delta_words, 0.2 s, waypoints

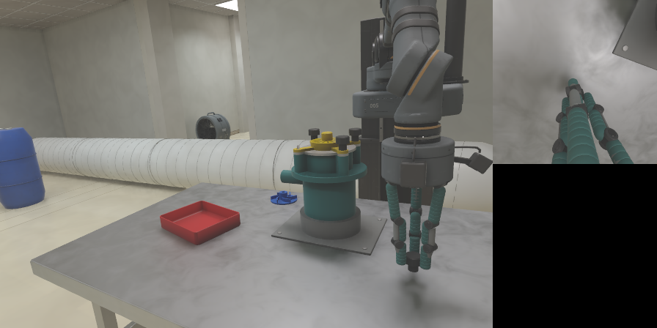R 255 304 496, 1 100 1, -50 0 87, 25. Camera 1104, -2 23 97, 100 9 0

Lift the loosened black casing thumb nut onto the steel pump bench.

R down 13 away 1 cw 6 close 9
